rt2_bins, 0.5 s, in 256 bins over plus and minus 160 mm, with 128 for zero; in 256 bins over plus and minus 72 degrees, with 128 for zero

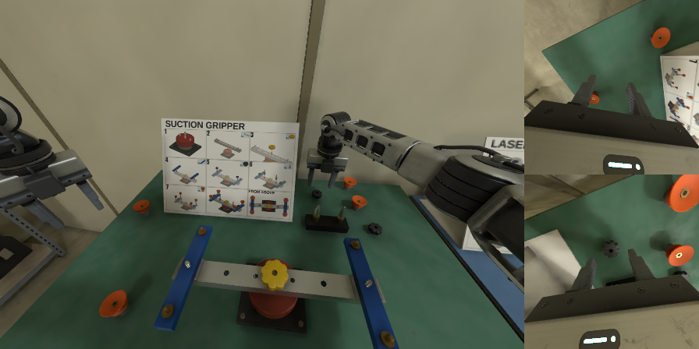R 598 -146 67, 0 0 -100, -9 -100 0, 57. L 329 411 171, 0 0 -100, 82 -57 0, 54. Base. Head 5 38. Camera 126 8 455, 79 7 -61, 9 -100 0

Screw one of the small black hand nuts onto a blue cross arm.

0 129 129 96 129 128 128 122 128 128 128 128 128 128 129 128 128 128 128 128
